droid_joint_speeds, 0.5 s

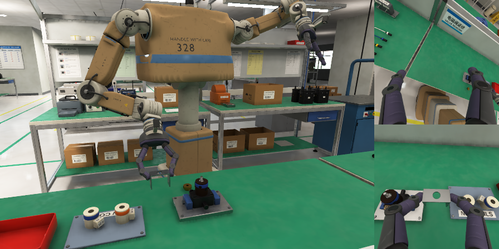R joints -4 33 -51 110 52 -51 112, 389 -305 121, 75 -17 -64, -23 -97 0, 49, tips 0 -33 146, 0 32 146. L joints 14 107 8 137 -58 6 -107, 369 371 455, 60 -21 -77, 16 -91 37, 126, tips 0 75 146, 0 -74 147. Torso joints 659. Base. Camera 955 -515 419, -85 46 -25, 47 88 0

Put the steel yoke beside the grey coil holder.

[0.01, -0.13, -0.01, -0.65, -0.33, 0.43, 0.46, 0.73, 0.000, -0.004, 0.002, 0.000, 0.006, 0.003, 0.00, 0.00, 0.00, 0.00, 0.00, -0.01, 0.00, 0.00, 0.000, 0.000, 0.000, 0.000, 0.000, 0.000, 0.002, 0.000, 0.000, 0.000]
